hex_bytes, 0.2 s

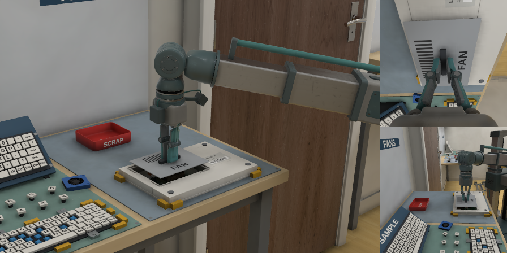R -35 594 1365, 0 100 1, 66 1 -75, 11. Base. Camera 653, 1 36 93, 100 -2 0

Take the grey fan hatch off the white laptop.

9426997DA801800777FFF800800800
